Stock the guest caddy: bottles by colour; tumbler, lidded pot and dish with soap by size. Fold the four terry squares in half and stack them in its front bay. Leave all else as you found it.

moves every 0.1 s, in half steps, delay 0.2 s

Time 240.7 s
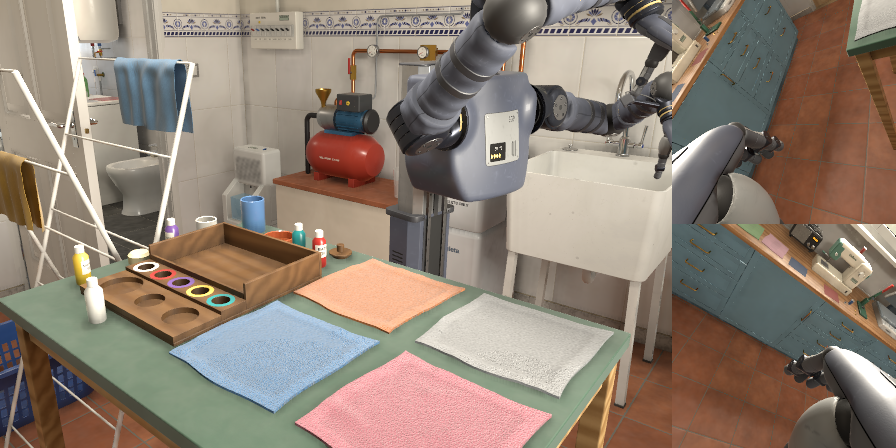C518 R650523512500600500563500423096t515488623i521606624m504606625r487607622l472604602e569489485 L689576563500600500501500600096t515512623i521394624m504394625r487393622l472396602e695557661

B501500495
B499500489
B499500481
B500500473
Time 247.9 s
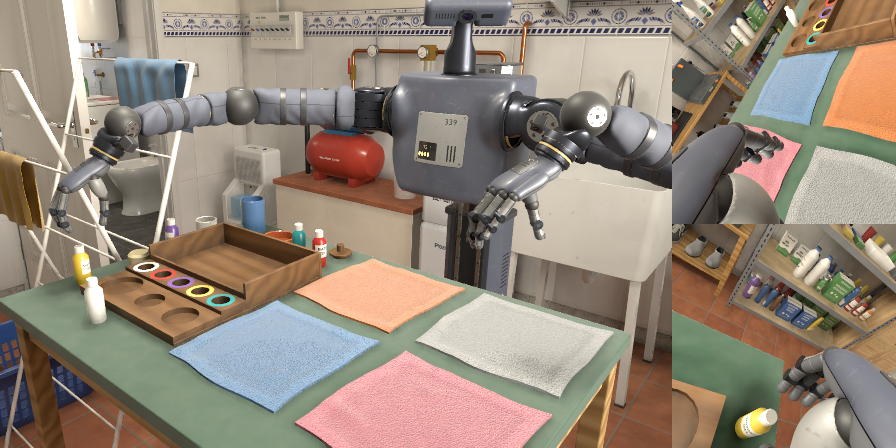C518 R369590533500600500418500443052t515514624i521580625m504580625r488581622l472583609e440540608 L569576472500600500598500518096t515512623i521394624m504394625r487393622l472396602e667557484

hold
R500500500
R500500500
hold
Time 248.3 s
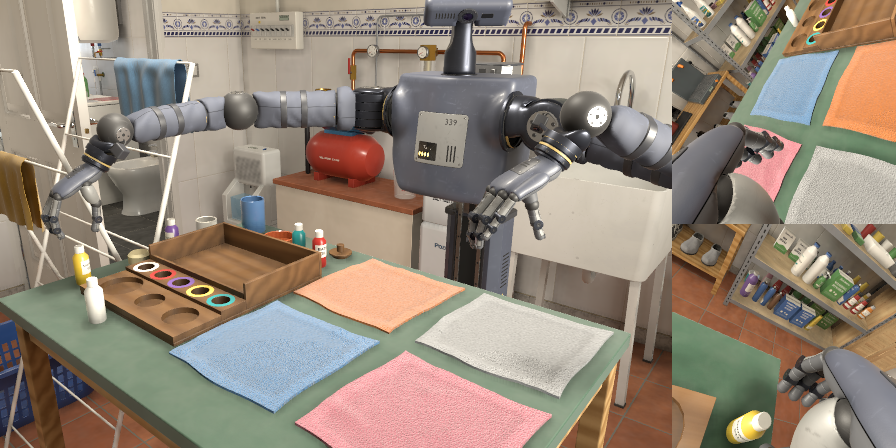C518 R364593533500600500418500443052t515514624i521580625m504580625r488581622l472583609e440541604 L570576472500600500598500518096t515512623i521394624m504394625r487393622l472396602e667557484

R500506500
R500514500
R500524500
R500534500
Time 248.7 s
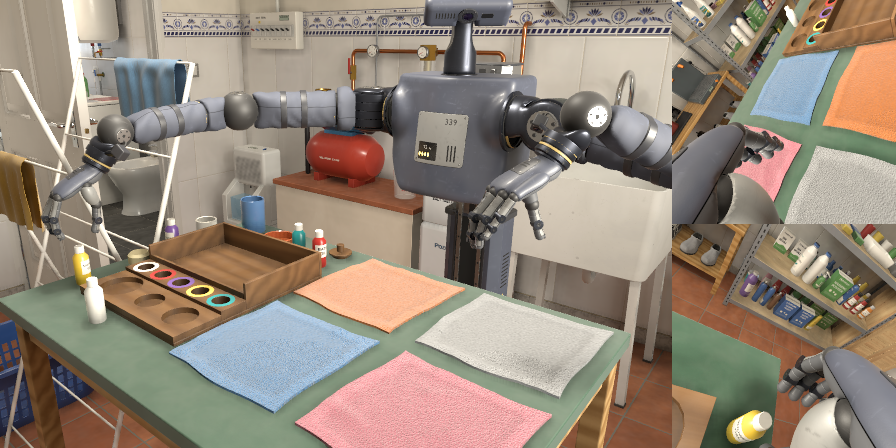C518 R364594533500600500417500444052t515514624i521580625m504580625r488581622l472583609e440542604 L570576472500600500598500518096t515512623i521394624m504394625r487393622l472396602e667557484

R499540498
R499540498
R500540500
R499538498
